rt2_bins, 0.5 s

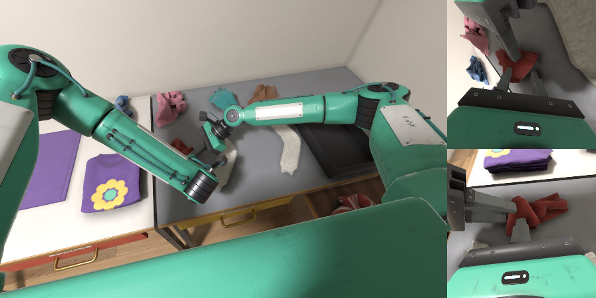R 532 5 835, -13 76 -64, 99 17 0, 0. L 493 33 833, 73 18 -66, -64 -16 -75, 42. Base. Head -12 54. Camera 127 -16 1411, 57 -12 -81, -21 -98 0

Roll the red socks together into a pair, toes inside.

0 128 128 128 128 128 128 252 135 129 124 127 129 128 180 128 128 128 128 128
